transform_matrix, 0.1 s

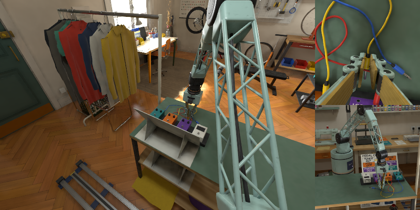R 753 -287 27, 0 0 -100, -72 -69 0, 11. Base. Camera 62 185 777, 75 -23 -62, -29 -96 0
matrix: 0.695 -0.719 -0.003 0.753 -0.719 -0.695 -0.002 -0.287 -0.001 0.003 -1.000 0.027; gripper: 0.011
base: 0.000 0.000 0.000

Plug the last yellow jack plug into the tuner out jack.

matrix: 0.695 -0.719 -0.002 0.766 -0.719 -0.695 -0.002 -0.302 0.000 0.003 -1.000 0.032; gripper: 0.000
